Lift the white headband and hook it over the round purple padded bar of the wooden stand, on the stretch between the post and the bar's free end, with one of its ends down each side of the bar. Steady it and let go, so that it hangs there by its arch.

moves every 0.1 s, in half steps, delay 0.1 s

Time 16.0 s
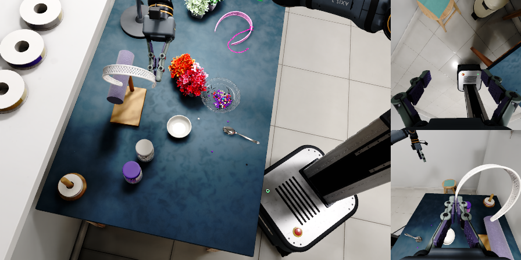C568 R488686363492535407401508511002e574655412 L562714195500600500445500584106e630666240

R457478521478524523500
R465480518481522518500
R476484513486516513500
R485488507490512510500
R495492503
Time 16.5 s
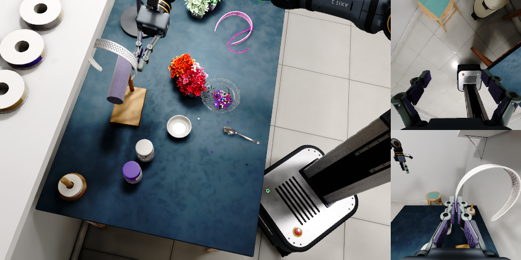C568 R478682368472517406404495528002e574656412 L562714195500600500445500584106e630666240

hold
hold
hold
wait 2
R508494498
R510494498
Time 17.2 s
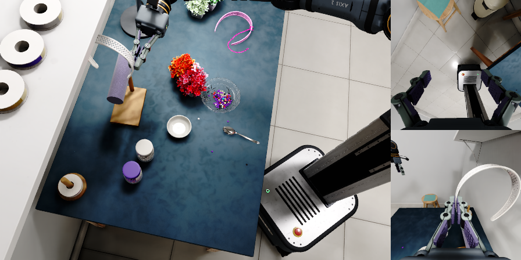C568 R477681368469514406405493531002e574657411 L562714195500600500445500584106e630666240

hold
hold
hold
hold
R504500497 L504502499
R506510499e497516495 L504512499e498508498
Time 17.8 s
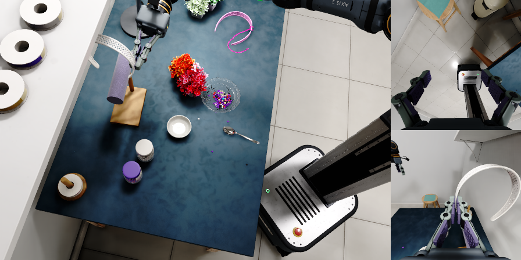C568 R477681368469514406405493530002e575656412 L562714195500600500445500584106e630666240

R506522499e497530495 L504524499e498522498
R506536499e497544496 L504538501e498538498
R504546499e496552493 L502548500e498544498
R504558499e496560489 L502558500e498548498
R504560499e496562489 L502562500e498548498
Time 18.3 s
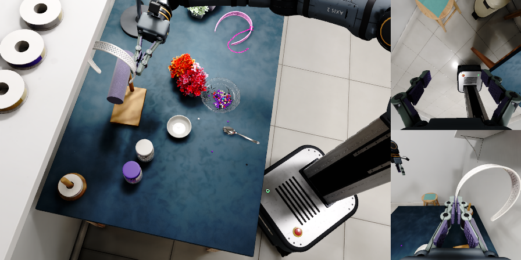C568 R477689368469514406405493530002e575662412 L562722195500600500445500584106e630672240

R504554499e496558491 L504558501e498550500
R506548499e497554495 L504552501e498548500
R506544499e497552496 L504544499e498546498
R506546499e497552496 L504546499e498546498
R504546499e497554495 L504548499e498546498
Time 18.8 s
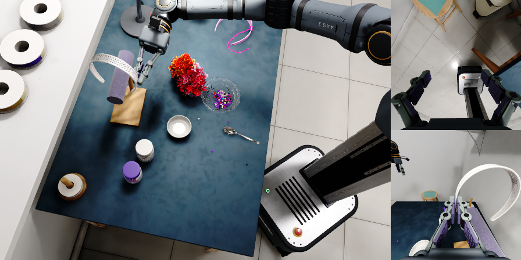C568 R477702368469514406405493530002e574675411 L562734195500600500445500584106e630684240

R504548499e497554495 L502552500e498546498
R504548499e497554495 L502552500e498548498
R504550499e497554496 L502550500e498548498
R506548499e497554496 L504548501e498550498
R506548499e497554495 L504548501e498548500
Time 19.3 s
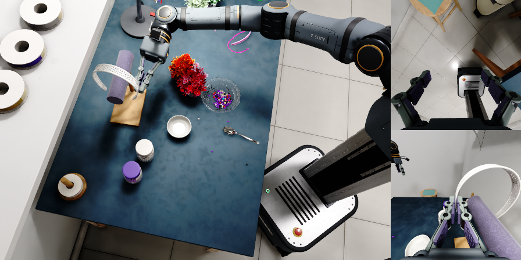C568 R477713368469514406405493530002e574686411 L562746195500600500445500584106e630696240

R506546499e497552496 L504548501e498546498
R504544499e497552495 L502546500e498544498
R504544499e497552496 L502546500e498546498
R504546499e497552496 L502548500e498548498
R504544499e498552498 L504544499e498548498
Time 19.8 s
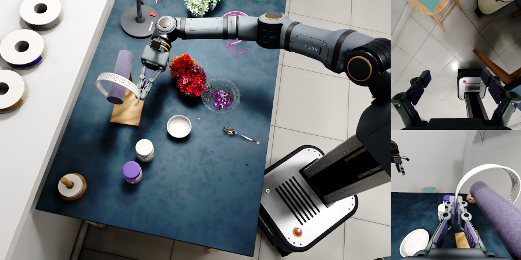C568 R477724368469514406405493530002e574698411 L562757195500600500445500584106e630707240

R504534499e500546502 L504536499e498546498
R504522499e500532502 L504522499e498532498
L502510502
R506500501
hold
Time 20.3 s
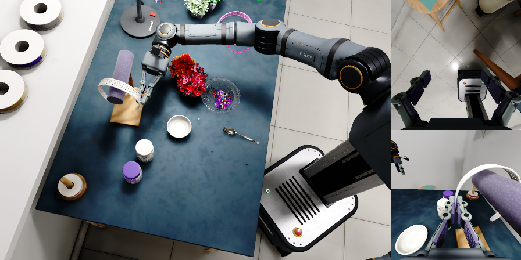C568 R477731368469514406405493531002e574706412 L562764195500600500445500584106e630716240

L504500499
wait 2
R504500499
R504502499500502500500
R504506499500504498500
R506508499498506498500
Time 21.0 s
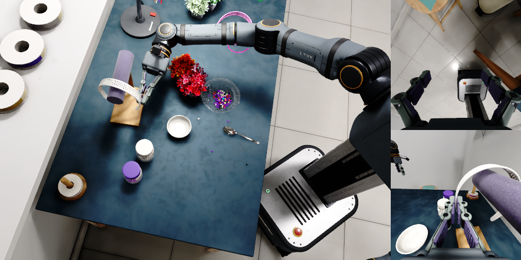C568 R477731368469514406405494531002e575706412 L562764195500600500445500584106e630716240

R506508499498506498500
R506506499
hold
R504500499500502500500
hold
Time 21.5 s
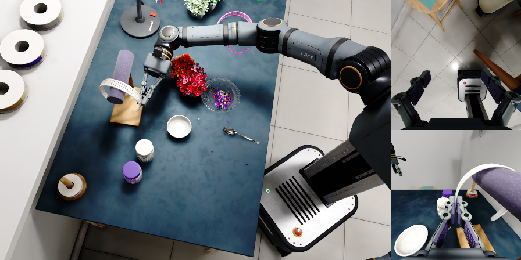C568 R478733368466513407406495534002e576707413 L562764195500600500445500584106e630716240

hold
hold
R504496501500500500518
hold
hold
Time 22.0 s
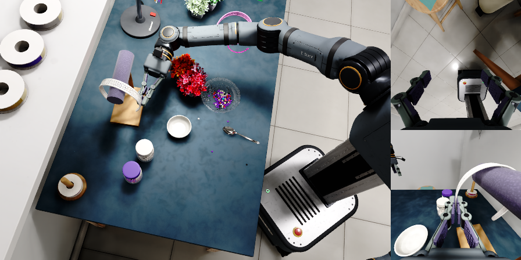C568 R477733368465513407406495535004e576706414 L562764195500600500445500584106e630716240

hold
hold
hold
hold
R507496503
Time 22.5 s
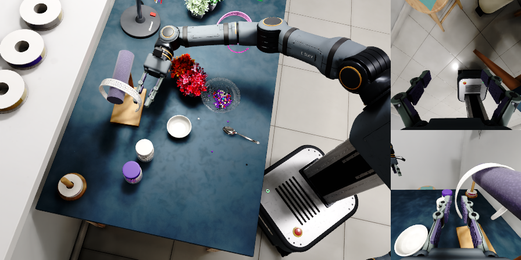C568 R477733368465513407406495535024e576706414 L562764195500600500445500584106e630716240

R508496511
R512494520
R519492531500498500508
R527484541502496500500
R533480552504492499524
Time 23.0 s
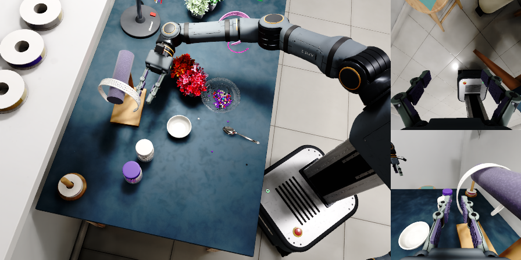C568 R479733372466513407406495534024e577705415 L562764195500600500445500584106e630716240

R540470557508486498500
R547464560509480496530
R550460553509478496500
R547462547510478498511
R538468535508482498500
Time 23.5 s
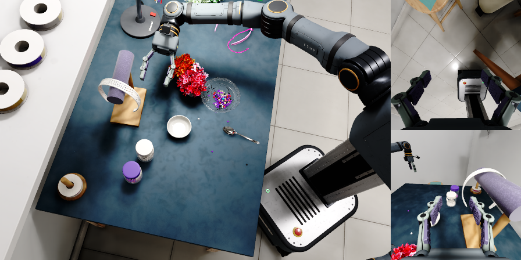C568 R487727385477519405403496523065e578696420 L562764195500600500445500584106e630716240

R529476523506486499500
R519486510
hold
R508496500
hold
